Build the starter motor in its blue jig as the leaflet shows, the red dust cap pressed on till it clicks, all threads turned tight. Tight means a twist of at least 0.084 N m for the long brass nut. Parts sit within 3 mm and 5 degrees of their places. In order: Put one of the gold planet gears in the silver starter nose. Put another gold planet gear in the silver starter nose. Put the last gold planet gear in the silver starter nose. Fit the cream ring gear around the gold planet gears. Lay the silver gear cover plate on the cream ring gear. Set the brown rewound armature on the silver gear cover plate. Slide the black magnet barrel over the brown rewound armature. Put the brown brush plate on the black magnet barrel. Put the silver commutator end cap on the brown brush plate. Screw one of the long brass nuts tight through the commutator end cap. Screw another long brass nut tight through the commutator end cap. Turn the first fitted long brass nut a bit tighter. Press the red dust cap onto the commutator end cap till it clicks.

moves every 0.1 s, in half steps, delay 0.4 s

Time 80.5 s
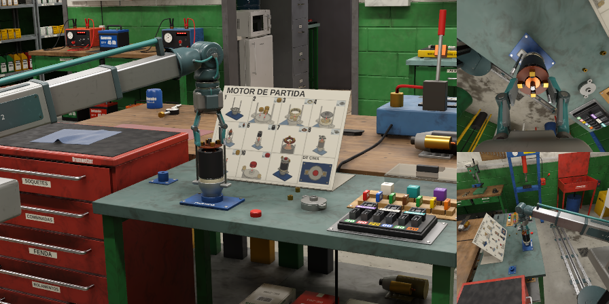C513 R485606750500600500596500528055e464552736

hold
hold
R500502500500500500510
hold
hold
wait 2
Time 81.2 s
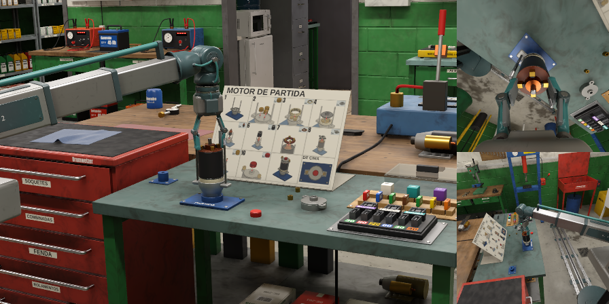C513 R485608750500600500596500528055e464554736

hold
R500488500
R500464500
R504434498
R512406496
R536414491500508500500
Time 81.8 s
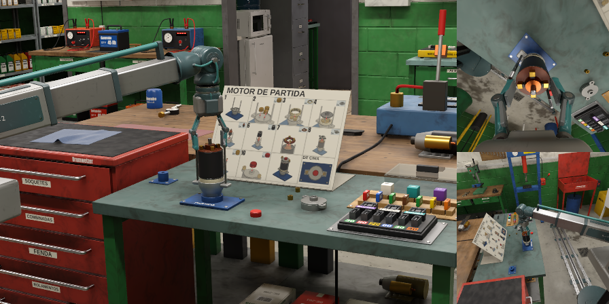C513 R485608750500600500596500528065e464555736

R569448482500522500500
R599492475500534500475
R619526469500540502500
R627544466500542500500
R631552464500542500500
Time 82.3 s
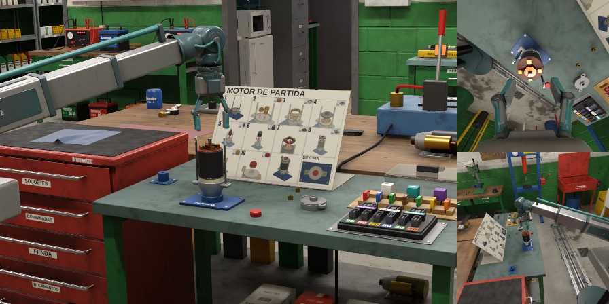C513 R488594749500600500597500526065e466543736

R633556464500542500500
R633556464500542500500
R633556464500542500500
R631556464500542498500
R629558466500544498500
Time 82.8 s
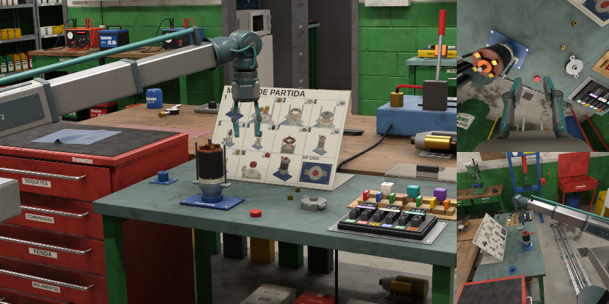C513 R513599742500600500600500497040e488546732

R625566466500544498500
R605580473500536500500
R573602480500522500500
R540606489
R516594496
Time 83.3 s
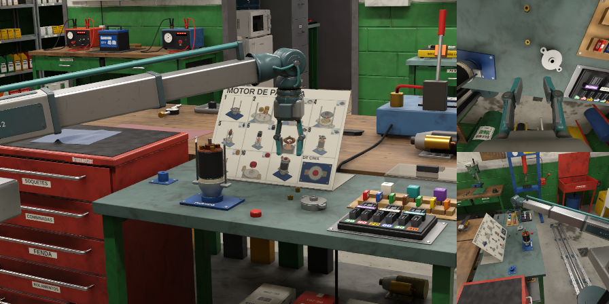C513 R540611735500600500594500467040e515556726

R506564498
R500536498
hold
R500504500
hold
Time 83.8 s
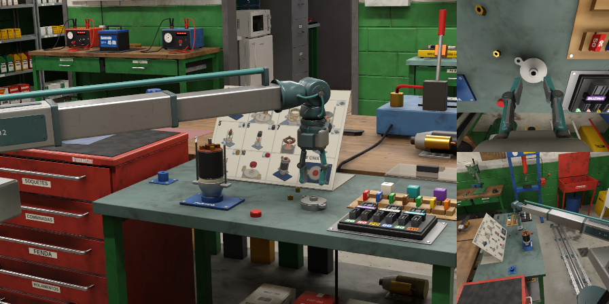C513 R552631732499600500589501455040e529573723

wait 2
R500514500
R500526500
R500536500
R500534500
R500524500
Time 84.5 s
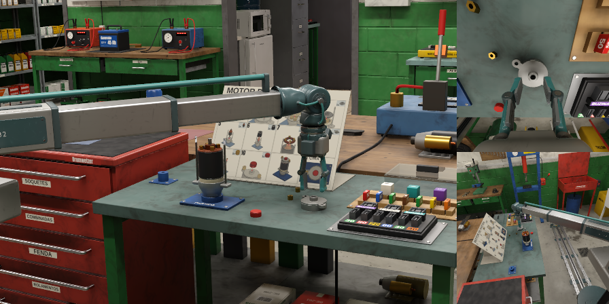C513 R552634732500600500589500455040e529577723

hold
hold
hold
R500500500500502500460
hold
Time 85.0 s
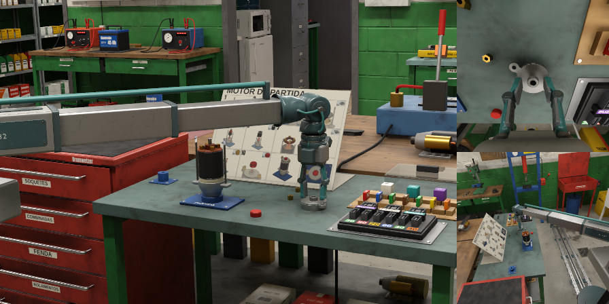C513 R552639732500600500589500455040e529582723

hold
hold
hold
hold
hold
hold
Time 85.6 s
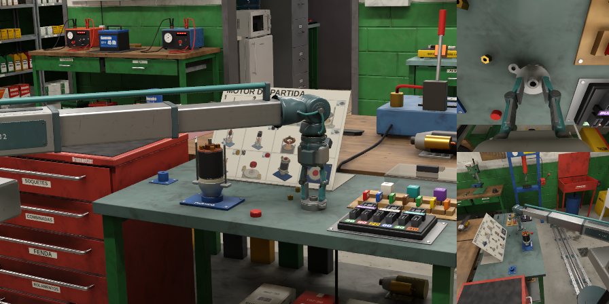C513 R552640732500600500589500455028e529582723

R500488500
R500468500
R498438500
R498408500
R488390504500498500500
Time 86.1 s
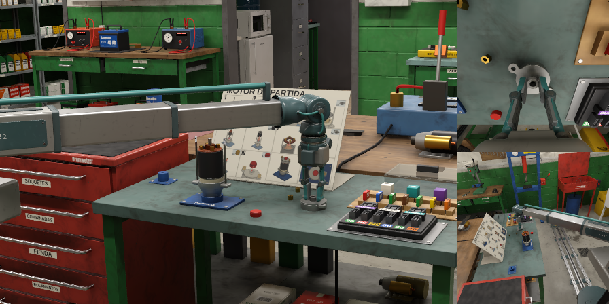C513 R552640732500600500589500455021e529582723

R474380507500494500500
R448388515500486500500
R421402520500478500500
R401418527500470500500
R391430529500468500500
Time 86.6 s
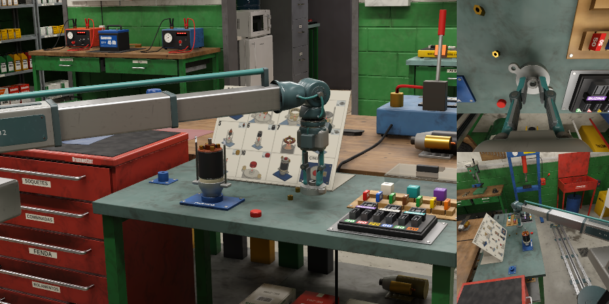C513 R552627732500600500589500455021e529571723

R385438529500466500500
R383440531500466500500
R383442531500466500500
R383440531500466500500
R383442531500468502500
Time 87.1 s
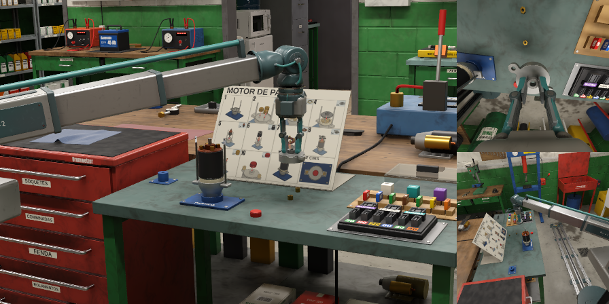C513 R536607736500600500595500469021e513553726

R383440531500468502500
R383442531500468502500
R383442531500466500500
R393460527500470500500
R411494524500474500500
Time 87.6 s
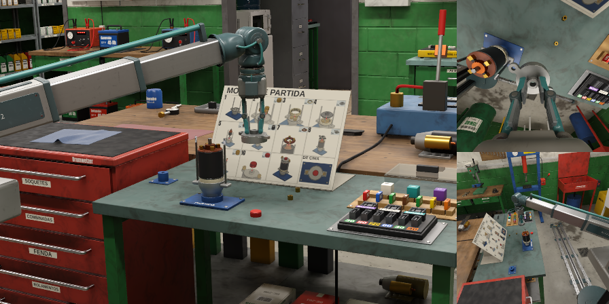C513 R515596742501600500600499490021e490542731

R438526516500482502500
R466546509
R486542504
hold
R500510500
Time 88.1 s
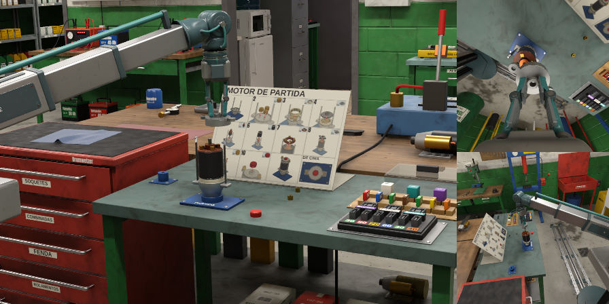C513 R489585748501600500599499515021e469535735

hold
hold
hold
hold
R500510500
